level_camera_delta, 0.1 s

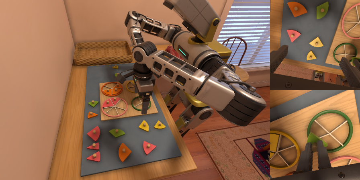R 61 569 641, 0 100 0, 7 0 -100, 11. L 40 420 420, 0 100 0, -22 0 98, 110. Base. Camera 1497, 3 66 75, 100 -4 0

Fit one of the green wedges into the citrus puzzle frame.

R513512494500510499489 L500500500 B500500500
